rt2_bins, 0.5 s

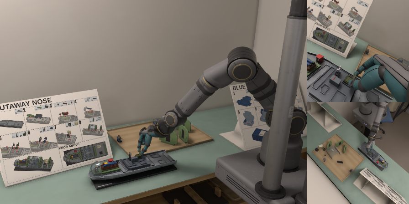R 397 377 78, 1 40 -92, 100 1 1, 7, tips 14 26 105, 13 53 106, 6 38 53. Base. Camera -670 864 710, 84 -42 -34, -44 -90 2

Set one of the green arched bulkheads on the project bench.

0 128 128 128 128 128 128 207 127 122 128 128 134 128 128 126 133 128 128 128
